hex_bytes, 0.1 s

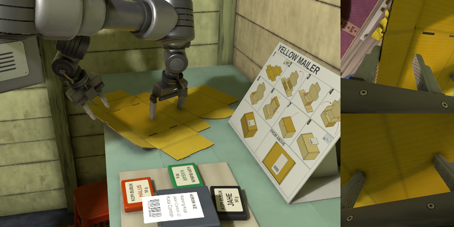R -21 555 1149, -16 97 20, -79 0 -61, 110. L -243 530 1110, 34 90 27, 71 -44 55, 51. Base. Camera 571, -1 44 90, 100 1 0

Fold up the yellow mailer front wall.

80080080080080080000C7F887B7C58008008008CC800800800
